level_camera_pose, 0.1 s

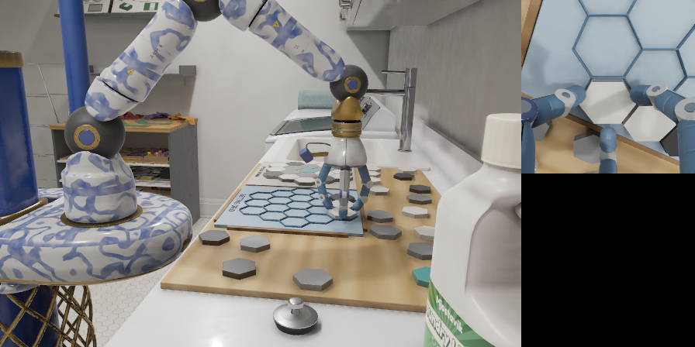R 173 285 869, 0 100 0, 17 0 98, 51, tips 0 -33 146, 29 17 147, -29 17 147. Base. Camera 328, 0 24 97, 100 0 0
R543571467500600500517500598051t500500500i500500500m500500500 B500500500

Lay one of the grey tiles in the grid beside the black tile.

R543570467500600500517500598051t500501501i501500500
